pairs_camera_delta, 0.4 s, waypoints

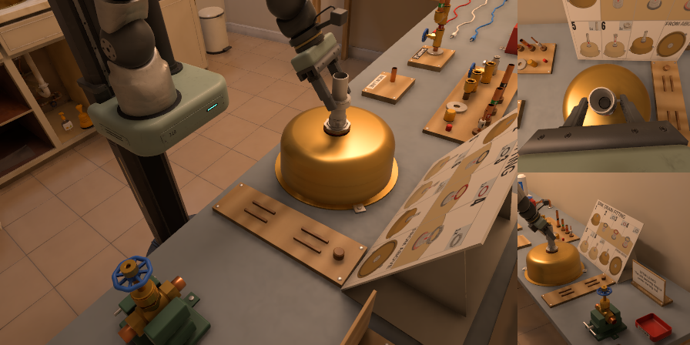R 169 -162 743, 52 79 32, -55 60 -58, 59. Camera 584, -10 -74 -67

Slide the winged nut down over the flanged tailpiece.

position x=+3 y=+20 z=+19 rotation rx=+0.2 ry=+0.1 rz=+0.1 grip=-8
